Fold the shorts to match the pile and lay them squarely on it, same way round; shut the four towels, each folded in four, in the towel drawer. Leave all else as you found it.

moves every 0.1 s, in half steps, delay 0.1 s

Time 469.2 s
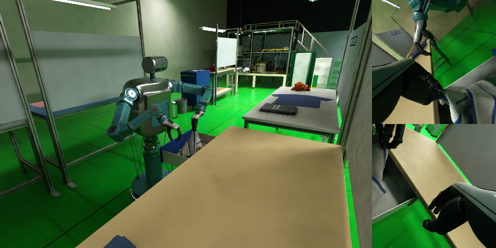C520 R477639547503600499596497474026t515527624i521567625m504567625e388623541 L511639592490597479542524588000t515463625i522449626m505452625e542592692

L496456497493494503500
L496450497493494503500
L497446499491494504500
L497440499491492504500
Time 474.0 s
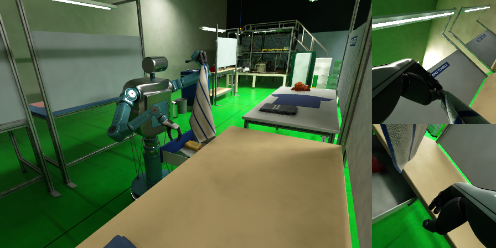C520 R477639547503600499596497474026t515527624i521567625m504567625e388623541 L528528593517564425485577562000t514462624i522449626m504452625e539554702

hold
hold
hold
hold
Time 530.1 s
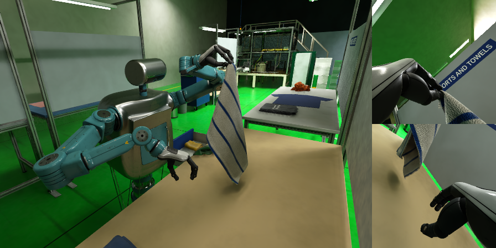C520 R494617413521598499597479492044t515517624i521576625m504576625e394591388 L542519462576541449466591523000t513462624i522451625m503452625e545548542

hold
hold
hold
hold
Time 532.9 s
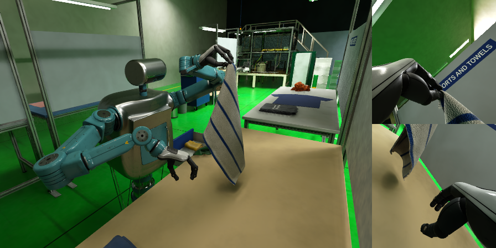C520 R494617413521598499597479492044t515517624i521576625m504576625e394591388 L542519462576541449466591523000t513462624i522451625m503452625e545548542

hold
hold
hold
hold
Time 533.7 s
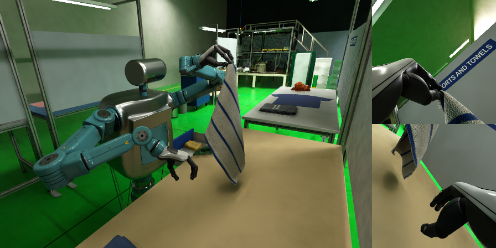C520 R494617413521598499597479492044t515517624i521576625m504576625e394591388 L542519462576541449466591523000t513462624i522451625m503452625e545548542

hold
hold
hold
hold
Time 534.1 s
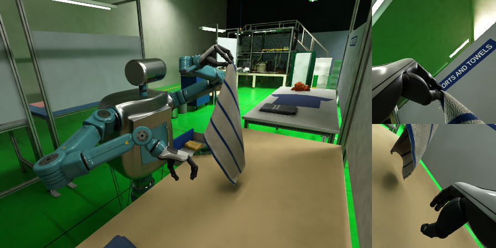C520 R494617413521598499597479492044t515517624i521576625m504576625e394591388 L542519462576541449466591523000t513462624i522451625m503452625e545548542

hold
hold
hold
R499500498 L501500502
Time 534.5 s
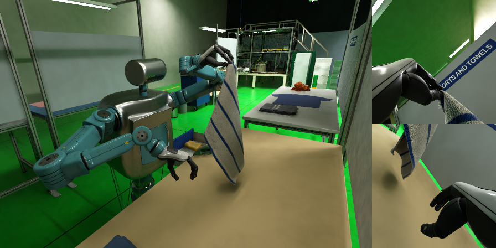C520 R494617413521598499597479492044t515517624i521576625m504576625e394591388 L542519462576541449466591523000t513462624i522451625m503452625e545548542

R491500491 L507500506500502500500
R484498481500502500500 L513502514500504500500
R476498472501502502500 L520502519501504502500
R470498465499504503500 L525502524501506502500
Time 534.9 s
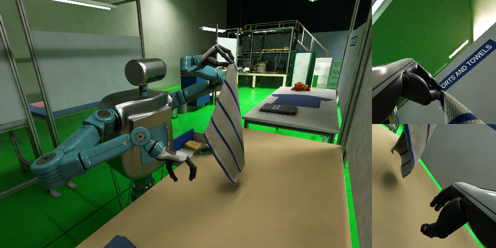C520 R492617411521598499597479491044t515517624i521576625m504576625e392591388 L544519464575541448467591523000t513462624i522451625m503452625e546549544

R464498457499504503500 L529502528501508502500
R462498452501504502500 L535504532501508502500
R461498450501504502500 L536504534501508502500
R459498451501504502500 L535504532501508502500e508522558
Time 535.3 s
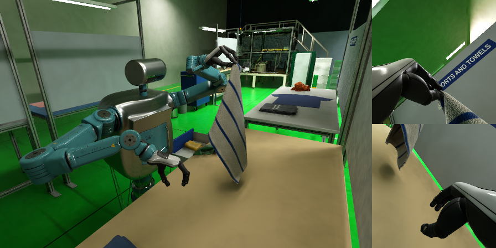C520 R485617402519598498597481489044t515517624i521576625m504576625e382587390 L550519469572542445466591526000t513462624i522451625m503452625e549554554

R458496449499504503500 L535504532501508502500
R458496449499504503500 L536504534501508502500
R459498451501504502500 L536504534503508501500
R459498451502504504500 L536504534503510501500
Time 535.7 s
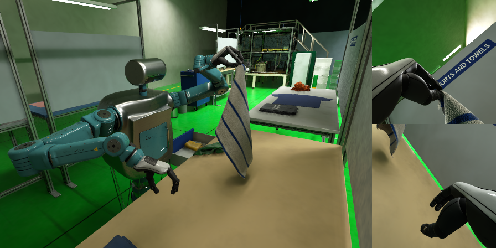C520 R476616392518598498597482486044t515517624i521576625m504576625e372582393 L557521476568543441467590528000t513462624i522451625m503452625e550559566

R459498451500504504500 L536504534501510502500
R459498451499504503500 L536502534501508502500
R459498451499504503500 L535502532501508502500
R459496451501504502500 L534504530501508502500
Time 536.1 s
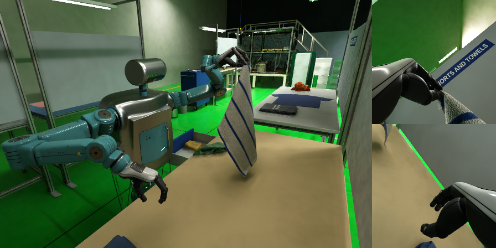C520 R468616381516599498597484483044t515517624i521576625m504576625e365578397 L564521483564545437468589532000t513462624i522451625m503452625e549564577

R463498455501504502500 L533504528501508502500
R469498462499504503500 L527504525501506502500
R475498470499504503500 L521502521501506502500i496526486
R480498476 L517502516
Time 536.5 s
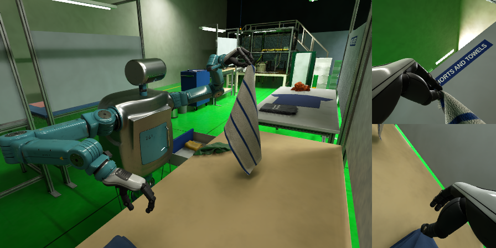C520 R460615372514599497597485480044t515517624i521576625m504576625e361575399 L571522489559546434469589534000t513462624i522450625m503452625e547568585

R489500485 L511500508
Lt507461479m502513492e497496508
hold
hold
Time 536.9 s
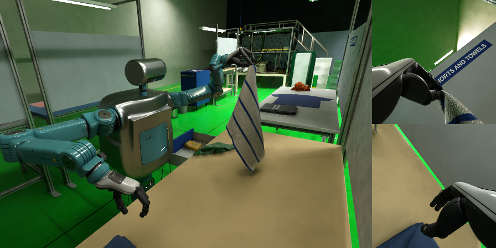C520 R457615368514599497597486480044t515517624i521576625m504576625e361575400 L573522491558547433469589535000t513462624i522451625m504452625e546568588

hold
hold
L495510494503502501500
L490520487
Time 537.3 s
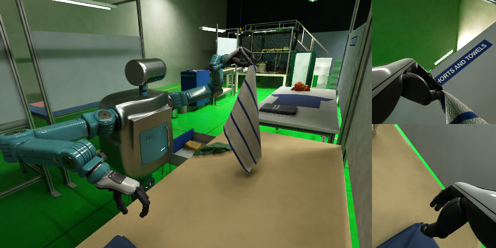C520 R457615368514599497597486480044t515517624i521576625m504576625e361575400 L573522491558547433469589535000t513462624i522451625m504452625e545568588

L488528484501502502500
L487530482501504502500
L486534480504504503500
L484536476
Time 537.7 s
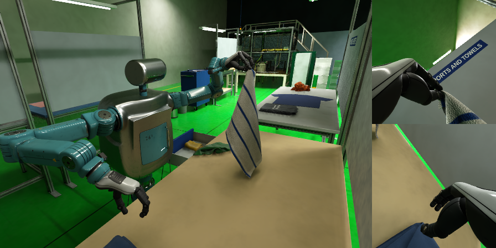C520 R457615368514599497597486480044t515517624i521576625m504576625e361575400 L571528488556548433469588537000t513462624i522451625m504452625e546570588

L484540475504504503500
L481542474
L480544472504504503500
L477546469504504503500
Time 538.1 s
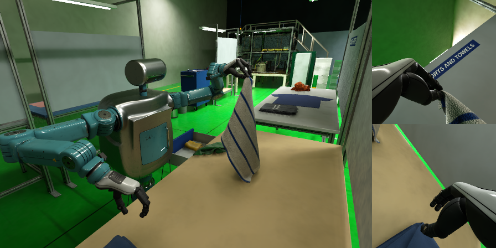C520 R457615368514599497597486480044t515517624i521576625m504576625e361575400 L567536483554550433469586539000t513462624i522451625m504452625e547572586

L476550467504506503500
L478554466504506503500
L474556464506506504500e508512479
L472558460506506504500
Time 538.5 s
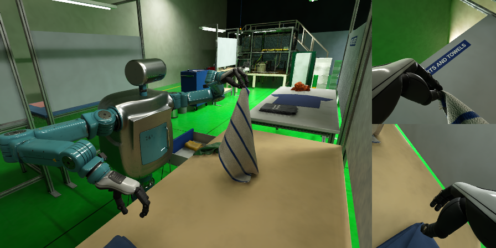C520 R457615368514599497597486480044t515517624i521576625m504576625e361575400 L561548475550554432468584543000t513462624i522451625m504452625e549576581

L470558461506506504500m502514492
L472560460506506504500
L472558460506508504500
L472558460506508504500
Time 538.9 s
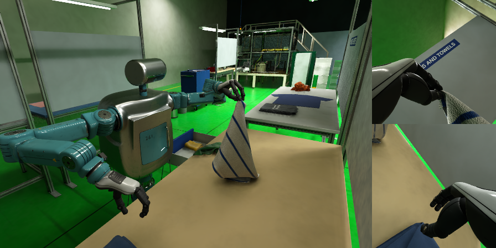C520 R457615368514599497597486480044t515517624i521576625m504576625e361575400 L556559468546558432468582548000t513462624i522451625m504452625e550580576

L470558461506506504500
L470558459506506504500e504520463
L471558458506506504500
L472556460506506504500
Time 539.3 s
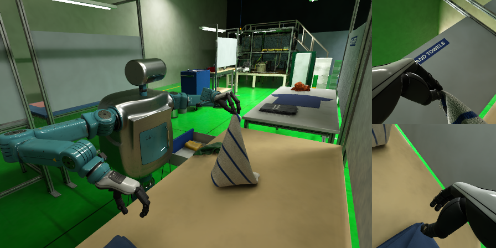C520 R457615368514599497597486480044t515517624i521576625m504576625e361575400 L549573458541562433469578554000t513462624i522451625m504452626e552586566

L471558458506508504500
L470556459506508504500
L470558459506506504500
L470556459506506504500e496526460
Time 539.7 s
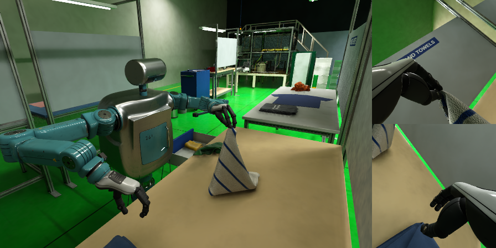C520 R457615368514599497597486480044t515517624i521576625m504576625e361575400 L543584450536566434469575558000t513462624i522451625m504452626e552591559

L470558459506508504500e493526461
L470556459506508504500e491526462
L470556459506506504500e489524459
L470556459509506505500
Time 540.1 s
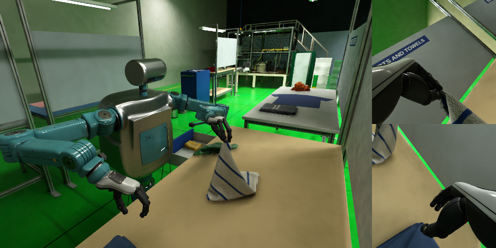C520 R457615368514599497597486480044t515517624i521576625m504576625e361575400 L537596442531570435470572563000t513462624i522451625m504452626e550597551

L469556457509508505500
L469556457511508504500
L470556459511508504500
L469556457511508504500
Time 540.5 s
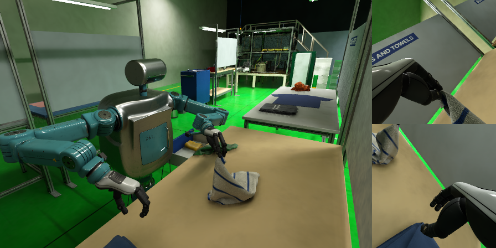C520 R457615368514599497597486480044t515517624i521576625m504576625e361575400 L530609433526575439472567569000t513462624i522451625m504452626e547602542

L469556457510506502500e480516458
L469556457510506502500e480512458
L469554457509508505500
L469554457509508505500
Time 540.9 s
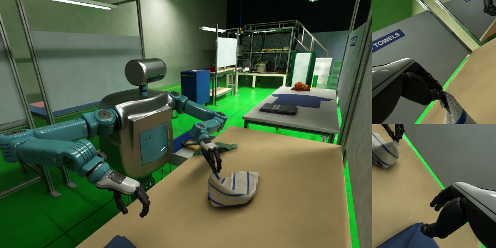C520 R457615368514599497597486480044t515517624i521576625m504576625e361575400 L524621424521580443474561575000t513462624i522451625m504452626e543605533

L469554457511508504500
L467554458511506504500
L468552460509506505500
L470550461508506503500e473506462
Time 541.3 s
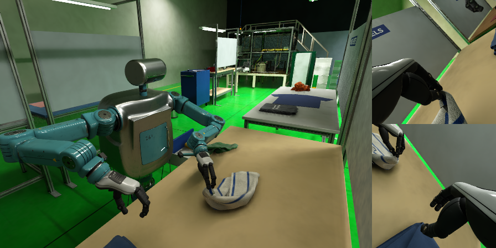C520 R457615368514599497597486480044t515517624i521576625m504576625e361575400 L516634414515585449476553581000t513462624i522451625m504452626e536610522

L474546464510506502500
L473542466512506503500
L477540469512506503500
L477536471511506504500
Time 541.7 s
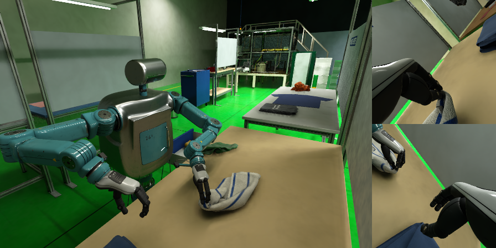C520 R457615368514599497597486480044t515517624i521576625m504576625e361575400 L511643407512588454478547586000t513462624i522451625m504452626e532610516

L478534473511504504500
L481532474510504502500
L483528477509504500500
L484524481509504500500
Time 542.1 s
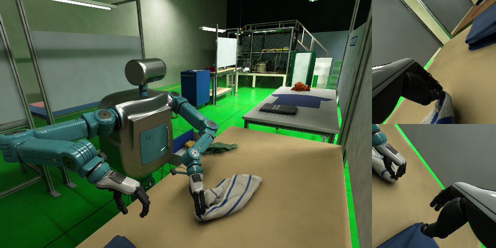C520 R457615368514599497597486480044t515517624i521576625m504576625e361575400 L506651401508592462481539590000t513462624i522451625m504452626e525610508

L485522483508504503500
L488518484505502502500
L493512490
hold
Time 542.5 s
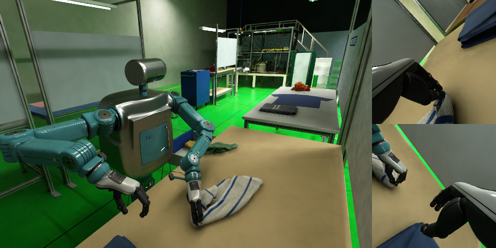C520 R457615368514599497597486480044t515517624i521576625m504576625e361575400 L503655397507594466482535592000t513462624i522451625m504452626e521609504

hold
hold
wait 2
L498498501
hold
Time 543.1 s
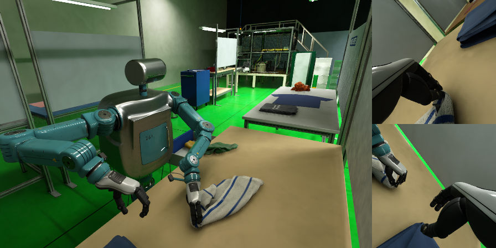C520 R457615368514599497597486480044t515517624i521576625m504576625e361575400 L503656397507594466482534592000t513462624i522451625m503452626e521609504

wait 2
Lt506466483i496522488m502510493
Lt504486494i499500499m501495498
Lt503511500i500481501m501482501
Lt503521500i500474501m502474501
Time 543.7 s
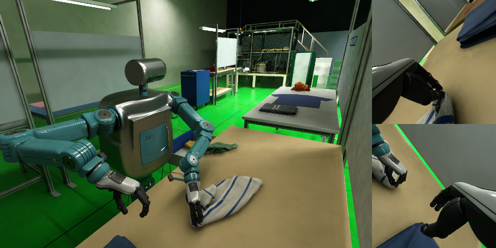C520 R457615368514599497597486480044t515517624i521576625m504576625e361575400 L503656397507594466482534592000t513461624i522450626m502451625e521609504

Lt502526501i499478499m502481499
Lt500514500m501487499
Lt500504500i499496499m500495500
hold
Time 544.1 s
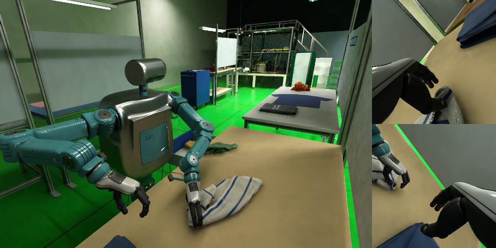C520 R457615368514599497597486480044t515517624i521576625m504576625e361575400 L503656397507594466482534592043t515483624i521424625m505426625e521609504

hold
Li500501500
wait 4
L500490500503500501500e505486496
L502474499e508476494
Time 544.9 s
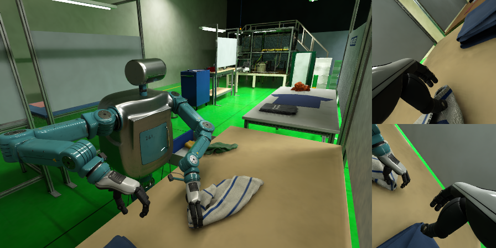C520 R457615368514599497597486480044t515517624i521576625m504576625e361575400 L503656397507594466482534592044t515483624i521424625m504424626e521609504

L501456497503498501500e510470493
L504444498504496500500e511466490
L507438506505492502500e515464495
L512434516505488502500e519462502
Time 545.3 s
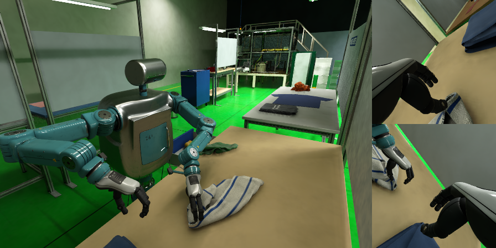C520 R457615368514599497597486480044t515517624i521576625m504576625e361575400 L503646397507595469480532593044t515483624i521424625m504424626e523603503

L523438535505486502500
L535446554508486503500
L544456570508486503500
L547462577505486502500
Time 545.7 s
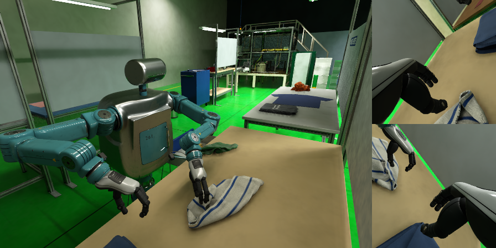C520 R457615368514599497597486480044t515517624i521576625m504576625e361574400 L509634406508596474471527592044t515483624i521424625m504424626e529597506

L548468583505488502500e555482560
L551474584505488502500e550480565
L553480584505488502500e546484569
L553484584505488502500e540488572
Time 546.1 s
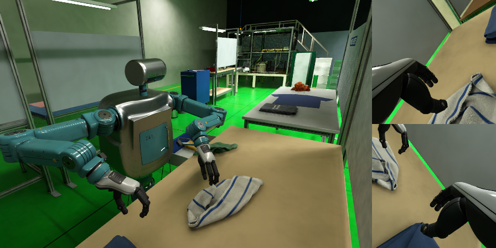C520 R457615368514599497597486480044t515517624i521576625m504576625e361575400 L519627424509597478462524589044t515483624i521424625m504424626e540593519

L552490586505488502500e537492573
L554494585505488502500e532492578
L555498584505488502500
L555500584505488502500
